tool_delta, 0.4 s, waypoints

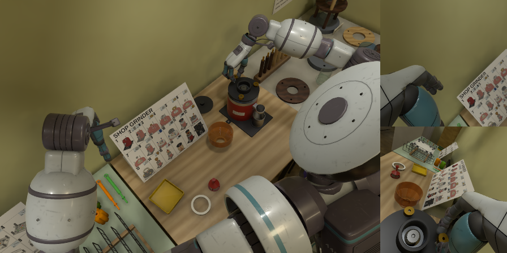R 132 974 885, 0 100 0, -89 0 -46, 14, tips 21 38 153, 33 72 155, 9 72 154. L -342 699 411, 0 100 0, 45 0 -89, 119, tips 21 14 152, 30 -130 154, 6 -130 154. Base. Camera 1208, -7 85 53, 100 9 0

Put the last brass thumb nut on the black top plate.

R501502514499501500486t502518495i498491497m500492496 L500500500 B500500500
